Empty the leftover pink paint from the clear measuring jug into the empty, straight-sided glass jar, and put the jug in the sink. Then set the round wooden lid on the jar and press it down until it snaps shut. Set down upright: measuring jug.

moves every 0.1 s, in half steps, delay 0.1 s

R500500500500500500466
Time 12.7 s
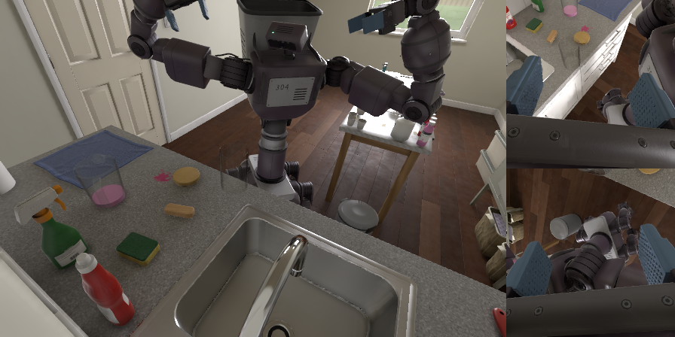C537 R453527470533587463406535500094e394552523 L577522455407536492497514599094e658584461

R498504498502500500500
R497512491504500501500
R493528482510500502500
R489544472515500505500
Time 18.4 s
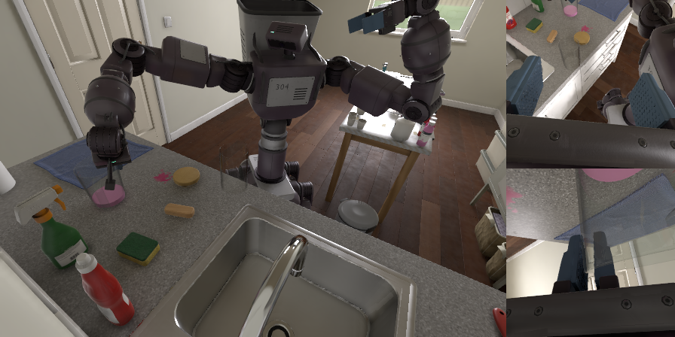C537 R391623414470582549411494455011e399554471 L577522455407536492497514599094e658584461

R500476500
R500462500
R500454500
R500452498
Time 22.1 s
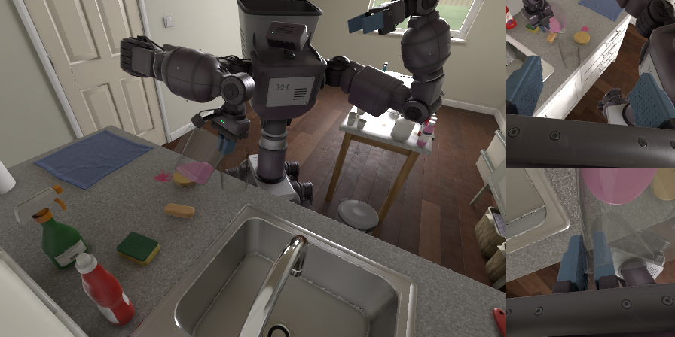C537 R483597399476597495429486569010e419547445 L577522455407536492497514599094e658584461

R519492520473500528500
R514492515475500526500
R512494512477500524500
R512496510479500525500
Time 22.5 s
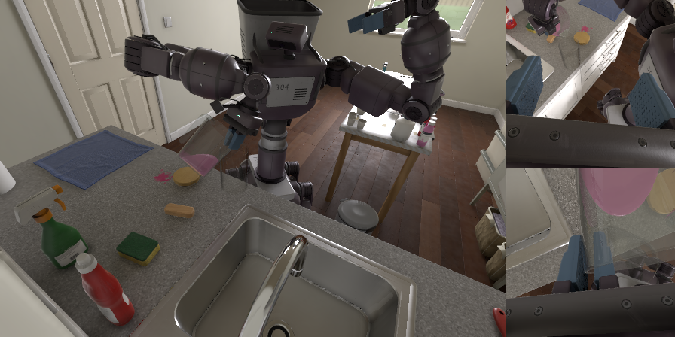C537 R487596403458588478431485571010e424545440 L577522455407536492497514599094e658584461

R510494510480500523500e532486479
R508494510480500521500e533472486
R508494510482500519500e537464488
R509496508484500520500e539468487
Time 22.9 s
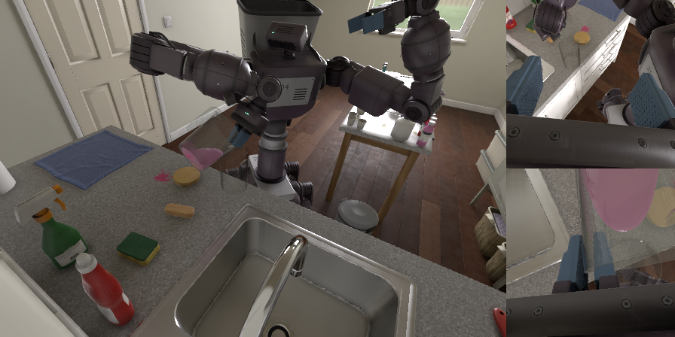C537 R489596405446577466433486573010e430542436 L577522455407536492497514599094e658584461

R509496508485500518500e537468488
R507496507485500516500e536468490
R507494507485500516500e536470494
R507494507487500516500e538478491
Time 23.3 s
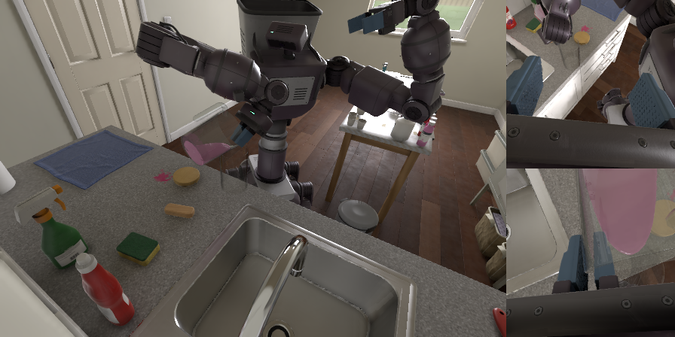C537 R490595406438566458435486575010e438536434 L577522455407536492497514599094e658584461

R506496509487500516500e542476491
R507496507487500516500e546472492
R509494508485500518500e554464493
R510494510485500518500e556464494
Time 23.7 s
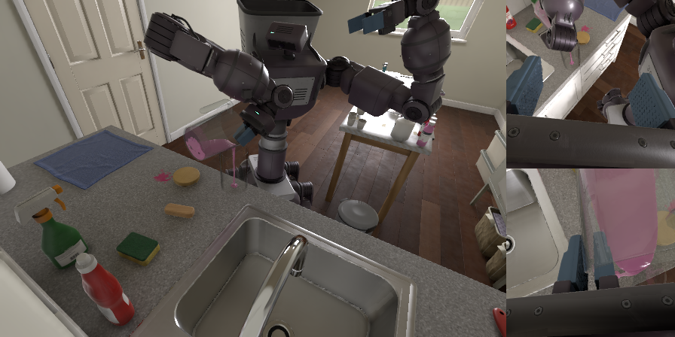C537 R492594407432555453436487576010e445531432 L577522455407536492497514599094e658584461

R510498512485500518500e564462495
R510498510485500518500e568466496
R512498510484500520500e574470495
R512496512482502521500e580474494
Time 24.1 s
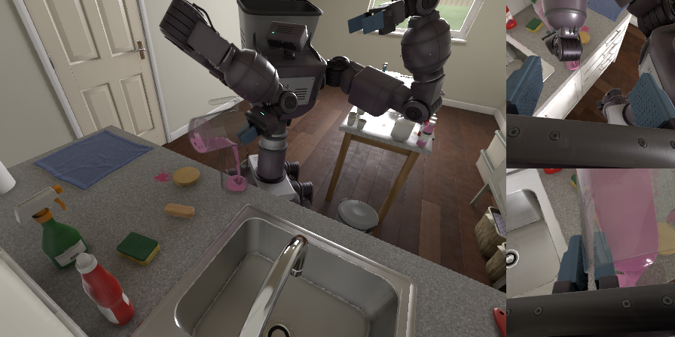C537 R494594409426541447438488577010e458523431 L577522455407536492497514599094e658584461

R512498512480502523500e586476495
R512496512480500523500e589478500
R512498514482500521500e593480504
R510496510482500519500e590480510
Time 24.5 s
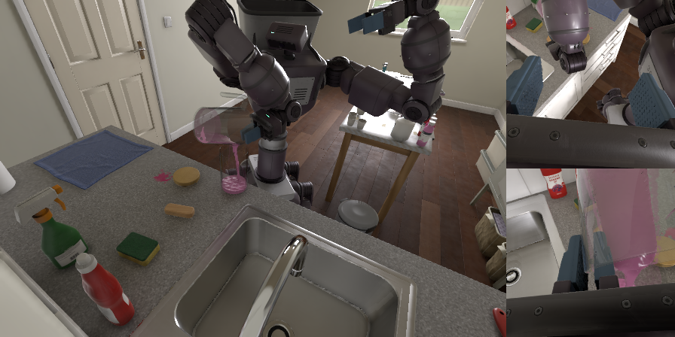C537 R496593412421522443440489579010e475519431 L577522455407536492497514599094e658584461

R509498508485500516500e570488506
R505500505492500511500e548492507
R502500502
R500500502500500502500
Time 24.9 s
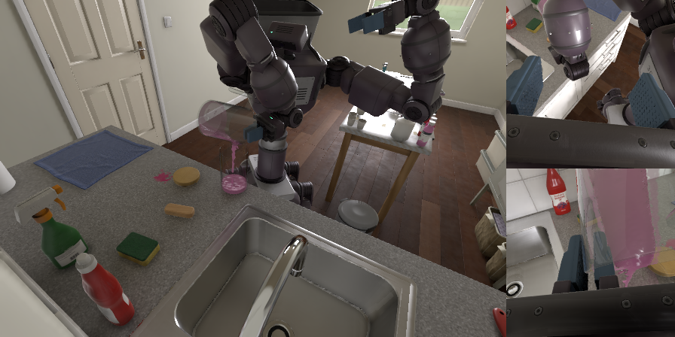C537 R498593413419509442441491580010e489516432 L577522455407536492497514599094e658584461

hold
hold
hold
hold
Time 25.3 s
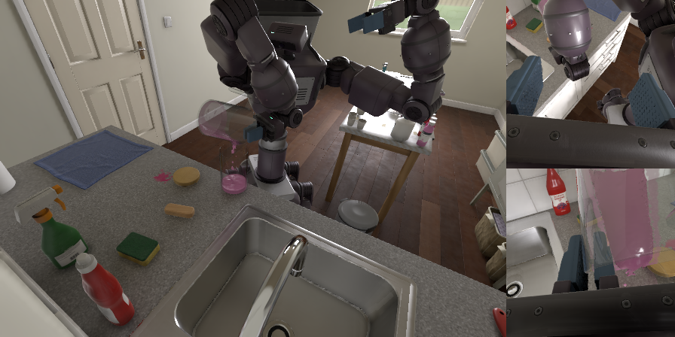C537 R498593414419509442441491580010e490516432 L577522455407536492497514599094e658584461

hold
hold
hold
hold
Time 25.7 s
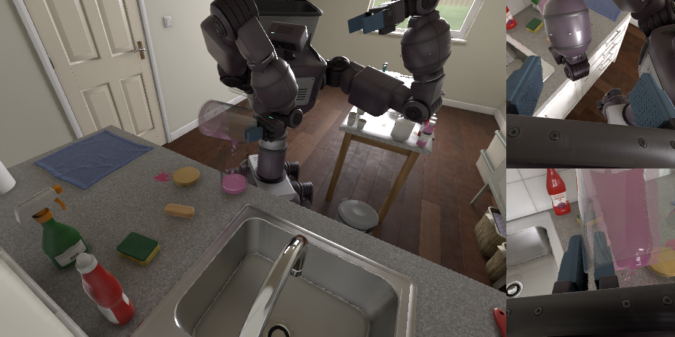C537 R498593414419509442441491580010e490516432 L577522455407536492497514599094e658584461

hold
hold
hold
hold
